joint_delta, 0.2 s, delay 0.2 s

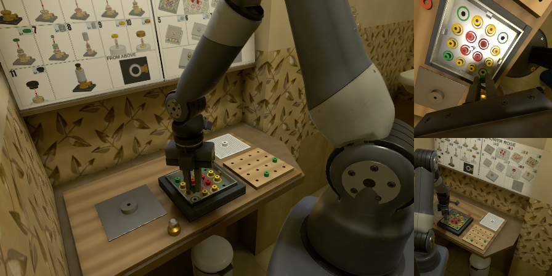R joints 5 34 109 0 37 66, 412 -29 82, -1 0 -100, -95 -32 1, 13. Torso joints 520. Base. Camera 109 390 492, 46 -75 -47, -87 -50 -5

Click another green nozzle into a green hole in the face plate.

R501541503500457499487 B500500500
